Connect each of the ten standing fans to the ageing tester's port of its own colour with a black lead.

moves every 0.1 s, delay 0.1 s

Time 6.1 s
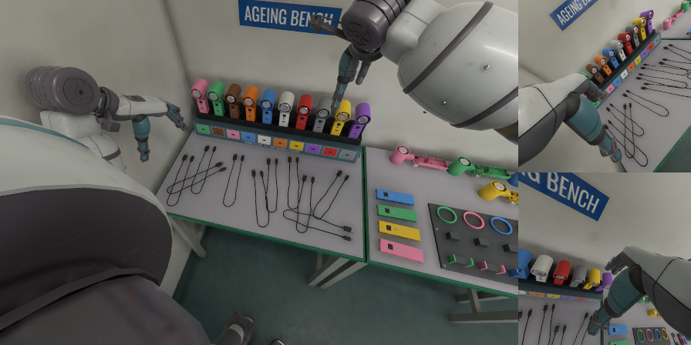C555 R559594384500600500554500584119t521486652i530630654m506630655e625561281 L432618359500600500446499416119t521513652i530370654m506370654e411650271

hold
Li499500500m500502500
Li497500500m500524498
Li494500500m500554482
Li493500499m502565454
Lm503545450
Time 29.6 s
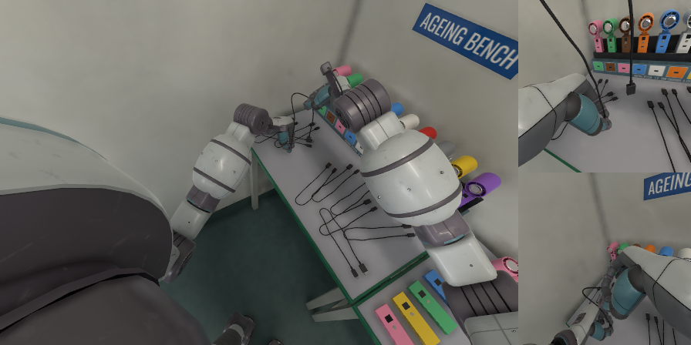C555 R539609392448571547567500574000t525547633i530562635m509556579e607619258 L530666396535593485459501409000t521455653i525432655m508446592e440653291

Lm500500496
Lt502483494i503516494m500500496
R502502498 L501499501501502501500m500500496
R506507494 L503496504505507504500t502484495m500500496
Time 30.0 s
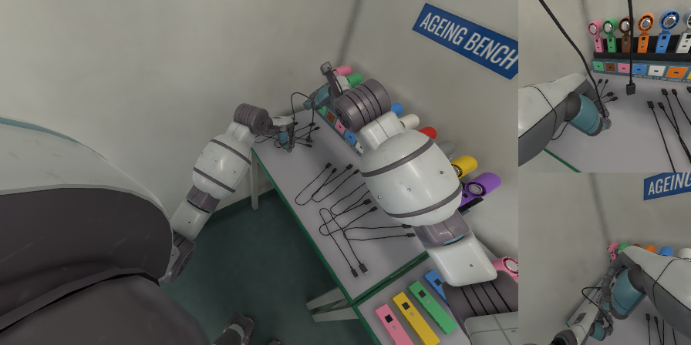C555 R539609392447571547567500574000t525547633i530562635m509556579e607620258 L530666396535593485459501409000t521454653i526432655m508446587e440652291

R512512490 L506493507509512508500
R518517486 L508489509513516511500m501500496
R521520484e514505473 L509487511516520514500
R522522483500501500500e514505472 L511485513519523516500m500499497
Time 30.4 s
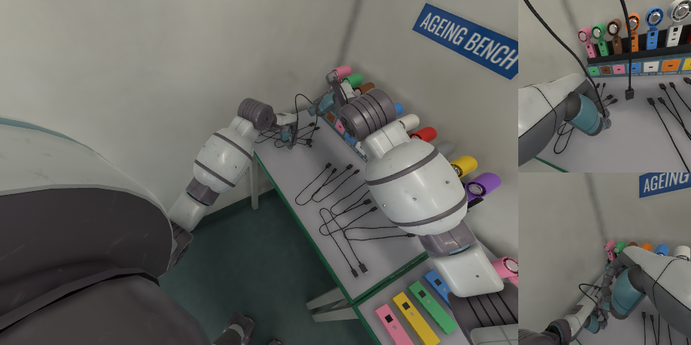C556 R544614388448571548567500574000t525547633i530562635m509556579e611622249 L532663399521598494443507418000t521454653i526433655m509446582e436648301

R522522485e512505472 L512486514520526518500
R522524486e510506473 L512487514521526518500
R523524488500501500500e510505474 L512487514521526518500t503484495m500499498
R523525489e509504475 L511489512520526518500
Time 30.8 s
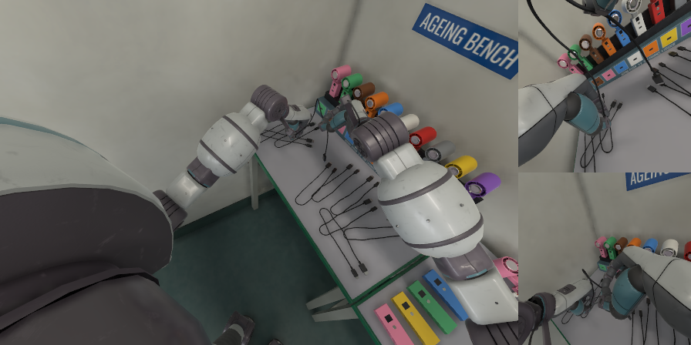C555 R553624382448571548568500573000t525547633i530562635m509556579e616624238 L535657406498598519416509447000t521454653i526432655m509445580e431639317

R524525492500501500500e507503477 L511488513520527518500
R524525495500501500500e506502481 L511489513520527517500
R523527499e504502485 L511491512520526517500
R522527504500502500500e502502490 L511494512521526518500
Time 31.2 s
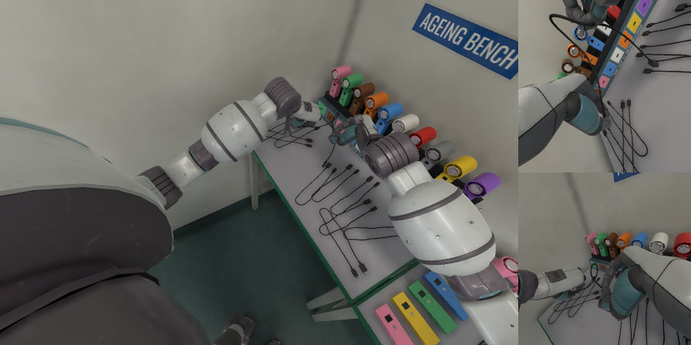C555 R563634379449571549569500572000t525547633i530562635m509556579e618625230 L540652413486586550402495482000t522454653i526432655m509444578e428630329

R522524510500502500500 L511493513521526518500
R519524514500502500500 L511495513520526518500
R517524519 L510497513520526518500
R514520524500502500500 L511497514520527518500
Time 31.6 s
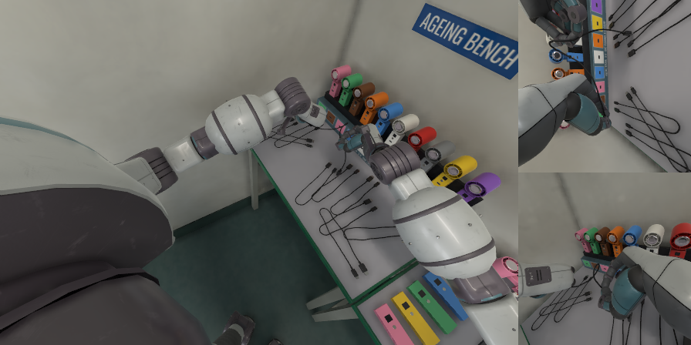C555 R571645384450571550571500571000t525547633i530562635m509556579e618626230 L544649419490564576406469513000t522454653i526432655m509444578e426621339

R513517527 L511498514520527518500
R510515530500502500500e491498522 L511500514520527518500
R508513531e491497525 L511502513521526518500
R505511532e489497526 L512503514521526518500
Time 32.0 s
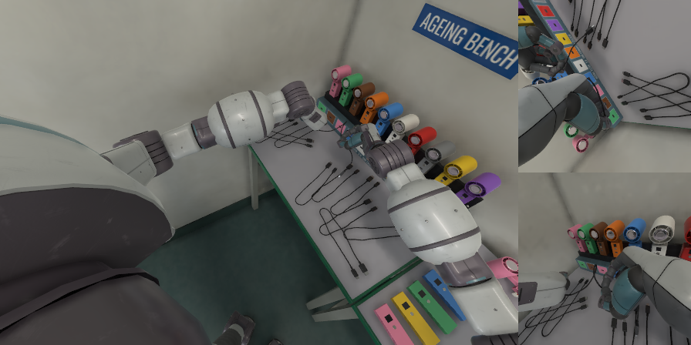C555 R576652395450571551572501570000t525547633i530562635m509556579e614625239 L550648425509538592427440532000t522454653i526432655m509444578e425612346

R503510530500501499500e488498525 L513505514520527518500
R502506526e489497522 L514504515520527518500
R502504520500502500500e491497517 L515505516520526518500
R501503514 L516506517521526518500
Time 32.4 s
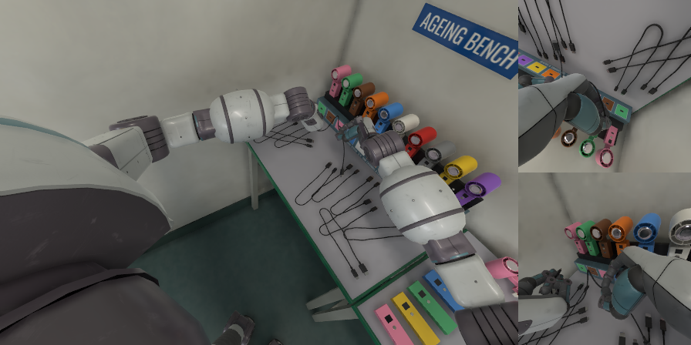C556 R578655407451571551572500569000t525547633i530562635m509556579e610623248 L557648431537517591458415532000t522454653i526432655m509444578e425604352

R500502509 L520506519520525517500
L527508521517522516500
R500500501501500499500 L533507523513517512500
R501500500 L535506521
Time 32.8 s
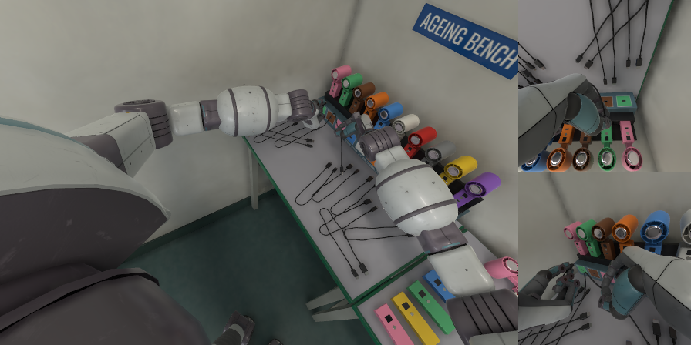C555 R578656410451571551573501568000t525547633i530562635m509556579e609623251 L567651439563505578488402516000t522454653i526432655m509444578e434597358

L531505516501503502500
L524502510
L514500507
L506501502
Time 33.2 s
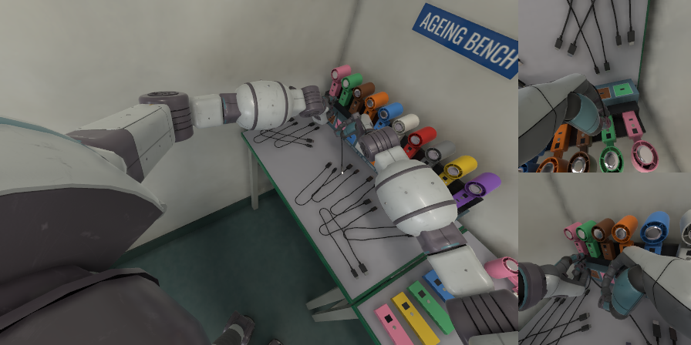C555 R578656410452571552573500568000t525547633i530562635m509556579e608623250 L578652445567505574492401514000t522454653i526432655m509444578e445596360

L502500501
hold
hold
hold
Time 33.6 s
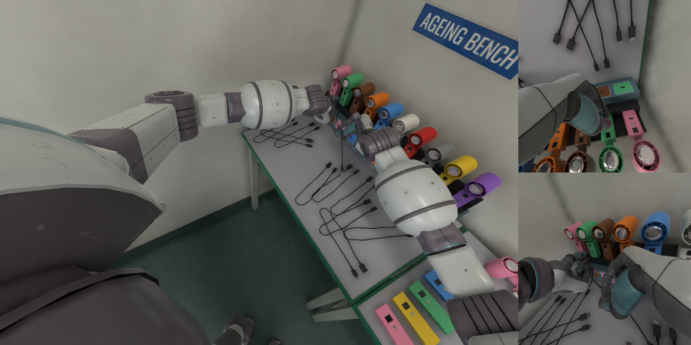C555 R578656410452571552573500568000t525547633i530562635m509556579e609624250 L580652446566505575492401514000t522454653i526432655m509444578e446596360

hold
L501501499
L502501499499499500500
L503502500498499500500
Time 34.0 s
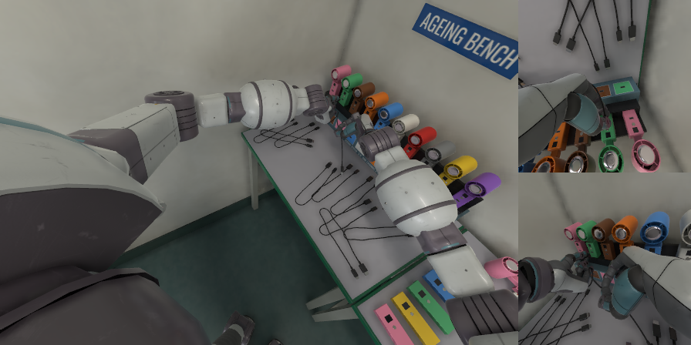C555 R578656410452571552573500568000t525547633i530562635m509556579e609624250 L580653446566505575492401514000t522454653i526432655m509444578e447596360

L503501501497499500500
L503501500498499500500
L503501500499499500500
L503501500
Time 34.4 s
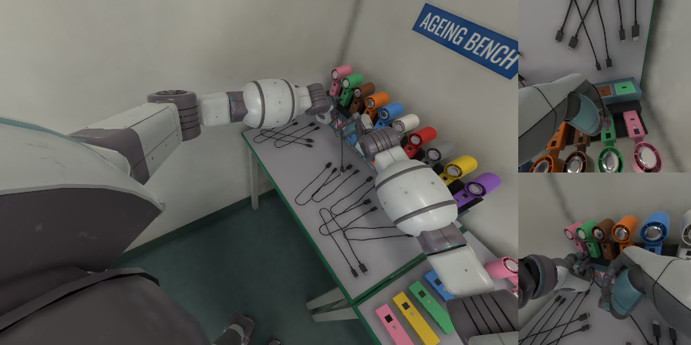C555 R578656410452571552573500568000t525547633i530562635m509556579e608623250 L581653446565508575492402517000t522454653i526432655m509444578e448596360

L502500501
L502500502
L503501502
L503500502
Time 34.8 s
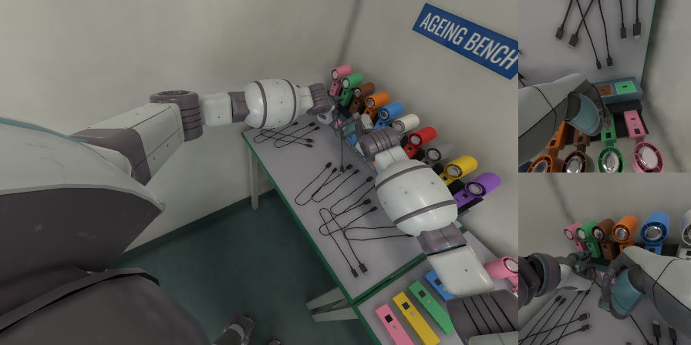C555 R578656410452571552573500568000t525547633i530562635m509556579e608624250 L582653446565508576492402517000t522454653i526432655m509444578e450596360

L503500501
L503500502503500502500
L505500502505500503500
L505499502499500499500
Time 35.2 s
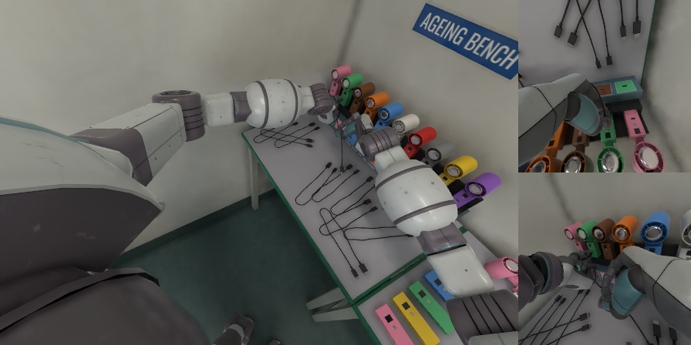C555 R578656410452571552573500568000t525547633i530562635m509556579e609624250 L583654447565507576493401515000t522454653i526432655m509444578e452596360

L505499502492500495500
L504499503497500498500
L504500502507500504500
L505500501506500503500
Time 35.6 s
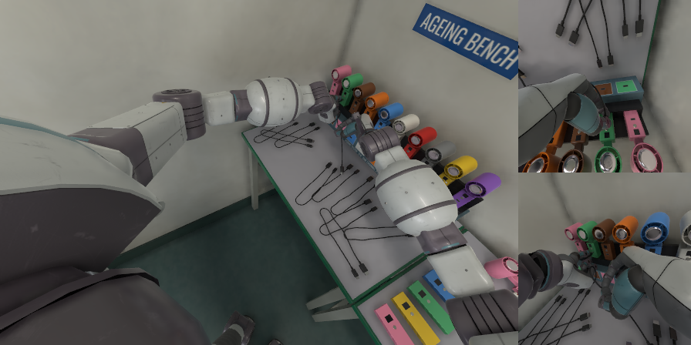C555 R578655410452571552573500568000t525547633i530562635m509556579e609623251 L583654447565508576492402518000t522454653i526432655m509444578e452596361

L505499501499500499500
L504498502496500497500
hold
hold
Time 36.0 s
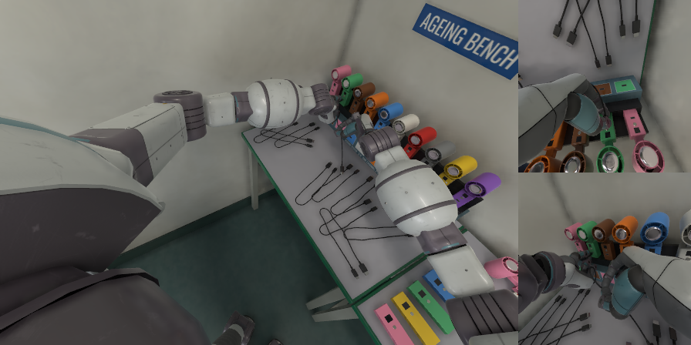C555 R578655410452571552573500568000t525547633i530562635m509556579e609623251 L583653447564508576492402517000t522454653i526432655m509444578e452596361

hold
hold
L503500501
L501500500
